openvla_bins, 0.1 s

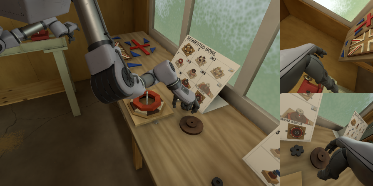R 208 70 816, 0 77 64, 95 20 -24, 70, tips 15 5 124, 24 90 125, 5 89 125, -11 40 66, -27 38 59. L -463 -405 1204, -24 22 94, -36 88 -30, 96, tips 15 12 123, 26 -105 124, 5 -106 125, -16 -106 122, -40 -102 103. Base. Camera 1461, -1 -77 -64

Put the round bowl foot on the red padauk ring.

138 134 126 128 120 122 186 128 128 128 128 128 128 128 128 128 128 128 128 128 128 128 128 128 128 128 128 128 255 128 128 128 128 128 128 128 128 128 128 128 128 128 128 128 128 128 128
